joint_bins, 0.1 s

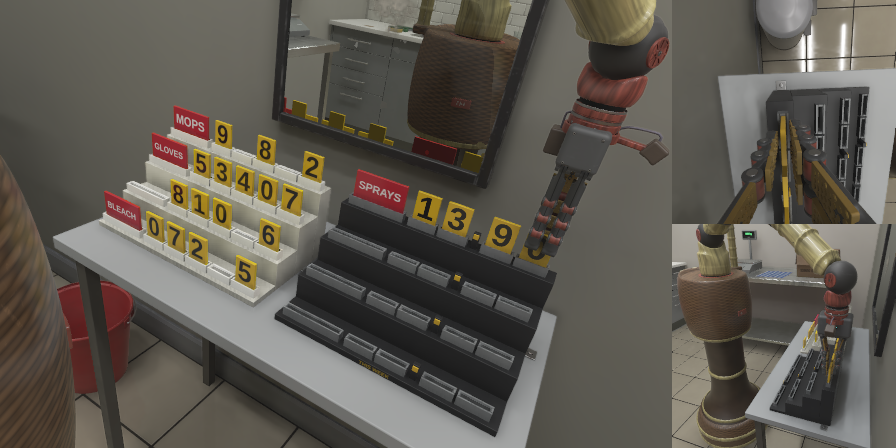R joints 16 64 15 43 0 58 -122, 808 -222 958, 0 1 -100, -96 -26 0, 14. Torso joints 389. Base. Camera 131 -399 1272, 65 58 -49, 71 -69 13

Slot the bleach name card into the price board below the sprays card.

128 124 129 130 128 129 128 58 128 128 128 128
